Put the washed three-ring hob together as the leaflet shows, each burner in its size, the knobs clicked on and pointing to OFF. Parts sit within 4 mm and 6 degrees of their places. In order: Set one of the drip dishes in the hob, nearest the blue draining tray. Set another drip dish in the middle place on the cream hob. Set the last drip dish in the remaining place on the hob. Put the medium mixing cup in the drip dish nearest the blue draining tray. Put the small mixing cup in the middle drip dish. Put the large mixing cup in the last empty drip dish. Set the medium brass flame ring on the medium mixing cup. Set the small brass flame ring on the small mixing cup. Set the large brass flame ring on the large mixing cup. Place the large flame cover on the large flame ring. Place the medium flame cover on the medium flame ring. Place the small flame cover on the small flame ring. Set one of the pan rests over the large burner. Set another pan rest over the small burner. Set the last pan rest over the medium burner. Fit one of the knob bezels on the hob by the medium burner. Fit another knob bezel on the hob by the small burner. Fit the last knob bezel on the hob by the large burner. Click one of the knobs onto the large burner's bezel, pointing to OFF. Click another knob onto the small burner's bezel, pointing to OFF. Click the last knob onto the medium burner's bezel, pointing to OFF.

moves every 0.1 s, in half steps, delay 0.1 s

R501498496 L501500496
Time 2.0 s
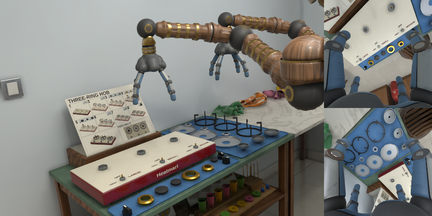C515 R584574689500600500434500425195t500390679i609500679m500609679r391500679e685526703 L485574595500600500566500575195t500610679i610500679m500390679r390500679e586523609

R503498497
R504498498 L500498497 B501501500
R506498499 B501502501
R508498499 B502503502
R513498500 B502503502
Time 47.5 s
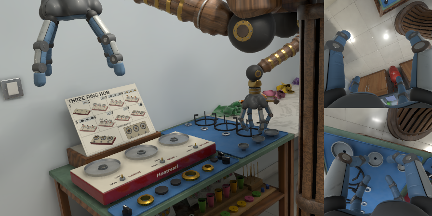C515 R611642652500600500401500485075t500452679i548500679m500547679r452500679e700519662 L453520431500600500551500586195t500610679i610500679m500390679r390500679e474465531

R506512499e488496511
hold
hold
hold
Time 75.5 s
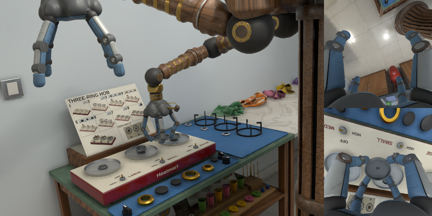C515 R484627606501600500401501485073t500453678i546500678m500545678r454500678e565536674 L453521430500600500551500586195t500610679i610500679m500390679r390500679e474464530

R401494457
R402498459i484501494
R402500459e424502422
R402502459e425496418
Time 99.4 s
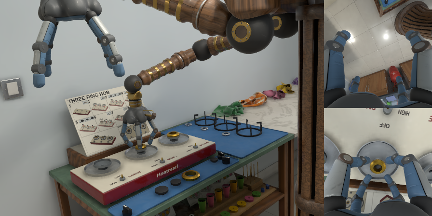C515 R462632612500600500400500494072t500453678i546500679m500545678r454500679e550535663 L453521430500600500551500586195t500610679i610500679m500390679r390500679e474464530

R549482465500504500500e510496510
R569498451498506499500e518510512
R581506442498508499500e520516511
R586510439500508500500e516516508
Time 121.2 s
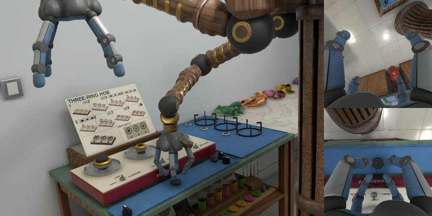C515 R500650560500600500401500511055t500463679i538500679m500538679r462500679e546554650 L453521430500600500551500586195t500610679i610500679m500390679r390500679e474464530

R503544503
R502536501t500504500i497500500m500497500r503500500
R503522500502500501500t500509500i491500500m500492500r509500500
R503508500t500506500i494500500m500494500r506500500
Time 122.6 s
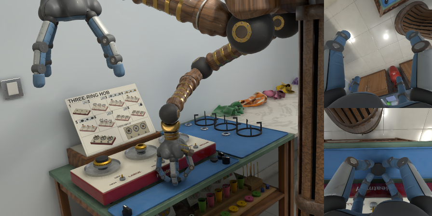C515 R500656560500600500401500511040t500471678i530500678m500531678r470500678e546557648 L453521430500600500551500586195t500610679i610500679m500390679r390500679e474464530

R503414541e509444543
R504424555e520450548
R504444565e530462548
R502462579e541466551
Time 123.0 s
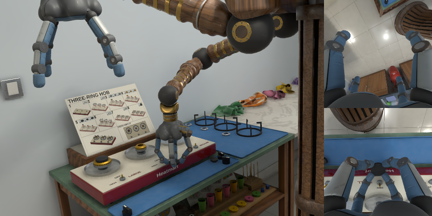C515 R500639570500600500401500511040t500471678i530500678m500531678r470500678e549547657 L453521430500600500551500586195t500610679i610500679m500390679r390500679e474464531

R505474592e550466556
R504480602e557468557
R505480605e561472552
R505478608e563470549
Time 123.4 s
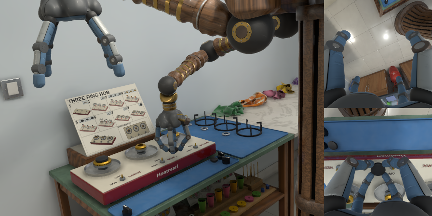C515 R501634590500600500401500511040t500471678i530500678m500531678r470500678e560540669 L453521430500600500551500586195t500610679i610500679m500390679r390500679e474465530

R505478608e563468546
R506478606e562472541
R505478608e559472535
R505480608e557472531
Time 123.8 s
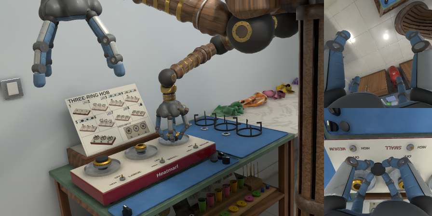C515 R501629614500600500401500511040t500471678i530500678m500531678r470500678e575533680 L453521430500600500551500586195t500610679i610500679m500390679r390500679e474464530

R503482606e551472526
R503488603e549480522
R504496596e541490516
R505510569e526500509
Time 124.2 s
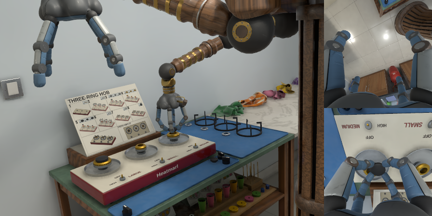C515 R502626637500600500401500511040t500471678i530500678m500531678r470500678e588527687 L453521431500600500551500586195t500610679i610500679m500390679r390500679e474464530

R504520542e513508503
R502516517e501512498
R500504503e494502498
Re496500499
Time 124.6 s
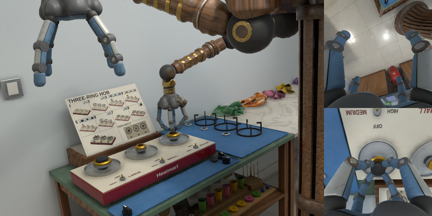C515 R502630646500600500401500511040t500471678i530500678m500531678r470500678e593528688 L453520431500600500551500586195t500610679i610500679m500390679r390500679e474464530

hold
hold
hold
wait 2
R501498496
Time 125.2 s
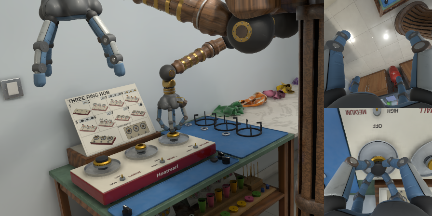C515 R502630646500600500401500511040t500471678i530500678m500531678r470500678e592528688 L453521431500600500551500586195t500610679i610500679m500390679r390500679e474464530

hold
hold
hold
R501502498
R500506500
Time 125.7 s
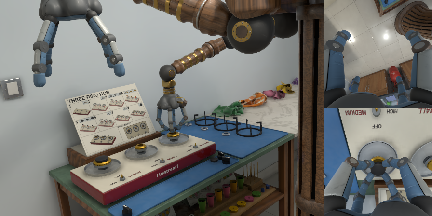C515 R502630645500600500401500511040t500471678i530500678m500531678r470500678e592528688 L453521431500600500551500586195t500610679i610500679m500390679r390500679e474464530

R501510498i489499495m498487494r514499493
R501512498
R501510498
R501508498
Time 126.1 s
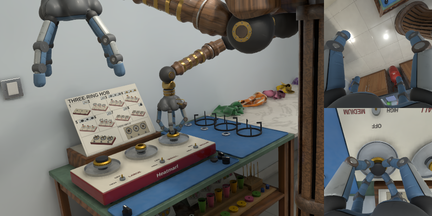C515 R502632645500600500401500511040t500471678i530500678m500530678r470499678e592529687 L453521431500600500551500586195t500610679i610500679m500390679r390500679e474464530

hold
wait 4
R503498500t500504499i494500498m500494498r507500498
R503496500t500499500i499500500m500499500r501500500
Ri501500500m500501500r499500500
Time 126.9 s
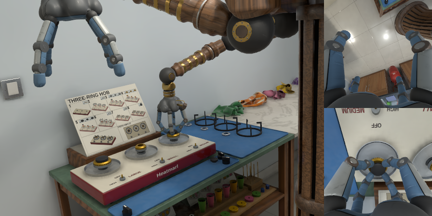C515 R502633645500600500401500511040t500470678i530500678m500530678r470499678e592530687 L453521431500600500551500586195t500610679i610500679m500390679r390500679e474464530

R501496498t500499500i502500500m500502500r499500500
Rt500498499i502500499m500502499r498500499
Rt500497499i503500499m500503499r498500499
Rt500496500i503500500m500502500r497500500
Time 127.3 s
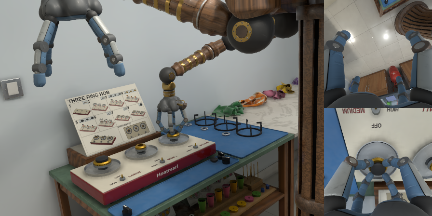C515 R502633645500600500401500511044t500468678i532500678m500533678r468499678e592530687 L453521431500600500551500586195t500610679i610500679m500390679r390500679e474464530

Ri503500501m500502501r497501501
R503496500t500495501i505500501m500504501r495501501
R504484498t500491501i510500501m500510501r490501501
R508470494t500486501i515500501m500515501r485500501
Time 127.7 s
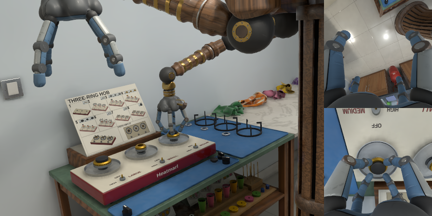C515 R502632645500600500401500511054t500463679i536500678m500536678r463500679e592530687 L453521431500600500551500586195t500610679i610500679m500390679r390500679e474464530

R515466484t500483500i518500500m500518500r482500500e502480504
R523470475t500482500i519500500m500519500r481500500e505484504
R534482461t500482500i519500500m500519500r481500500e506494502
R546496450t500482500i519500500m500519500r481500500e509502502
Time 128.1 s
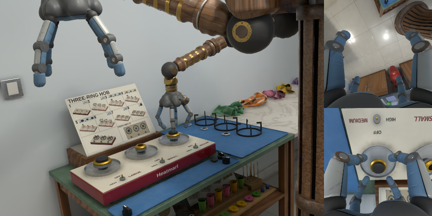C515 R506626641500600500401500511094t500442679i557500679m500556679r443500679e594526689 L453520431500600500551500586195t500610679i610500679m500390679r390500679e474464530

R553506445e512510502
R553510445e512514502
R554516443498498499500e510520500
R554518443e503520497
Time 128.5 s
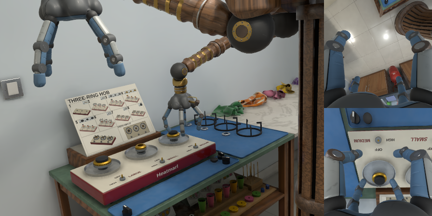C515 R517627629500600501401500511124t500428679i572500679m500572679r428500679e597527689 L453521431500600500551500586195t500610679i610500679m500390679r390500679e474464530

R554518443e503520497
R553516442e501524496
R554518443e499526494
R553518445e499528494
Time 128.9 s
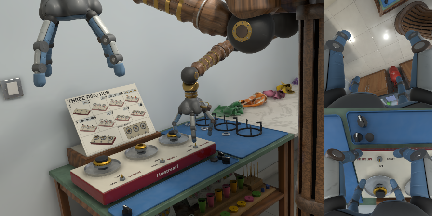C515 R528631617500600500401500510125t500428679i572500679m500572679r428500679e598532689 L453521431500600500551500586195t500610679i610500679m500390679r390500679e474464530

R553518445500498500500e496530492
R553520445e495532491
R550522445e493534489
R547522448e492536488
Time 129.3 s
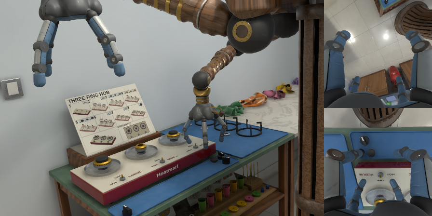C515 R540636605500600500400500510125t500427679i572500679m500572679r428500679e598538687 L453520431500600500551500586195t500610679i610500679m500390679r390500679e474464530

R540520458e493532489
R530520470e494522492
R518530481e499526492
R510540490e502526491
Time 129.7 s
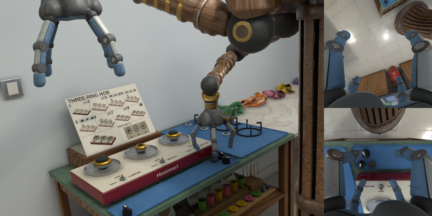C515 R547641597500600500400500509125t500427679i572500679m500572679r428500679e597545685 L453521431500600500551500586195t500610679i610500679m500390679r390500679e474464530

R505538497e502520494
R504530498e501514496
R503516500
hold
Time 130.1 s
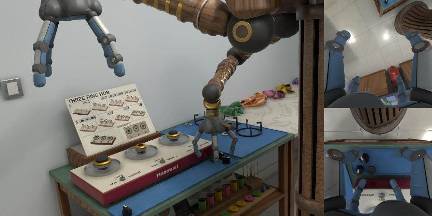C515 R548649596500600500400500510125t500427679i572500679m500572679r428500679e597550683 L453521431500600500551500586195t500610679i610500679m500390679r390500679e474465530

R501500498
hold
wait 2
R500518503
R499538504
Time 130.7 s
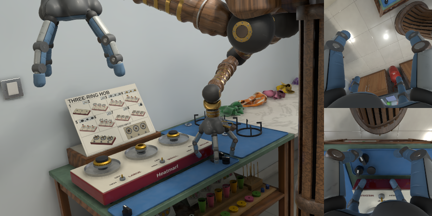C515 R548649596500600500400500509125t500427679i572500679m500572679r428500679e597550683 L453521431500600500551500586195t500610679i610500679m500390679r390500679e474464530

R499546504
R502540501
R501522498
hold
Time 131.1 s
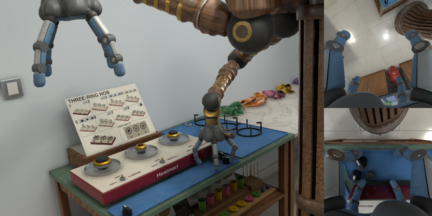C515 R547659597500600500400500509125t500427679i572500679m500572679r428500679e598555681 L453521431500600500551500586195t500610679i610500679m500390679r390500679e474464530

R501500496
R501500493t500502500i498501500m500498500r502500500
R499500492t500503500i495501500m500495500r504500500
Rt500507499i490501499m500490499r510500499
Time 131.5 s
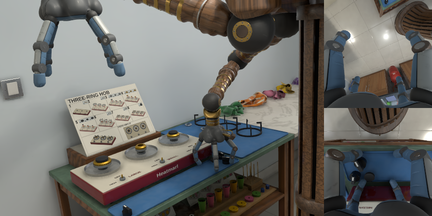C515 R547659596500600500400500509124t500428679i571500678m500572679r428500679e598556681 L453521431500600500551500586195t500610679i610500679m500390679r390500679e474464530

R499500494t500511499i485500499m500485499r515500498
R499500494i488500499
R499498494t500511499i486500498m500486498r514500498
R499498494t500500501i503500501m500503501r497500501
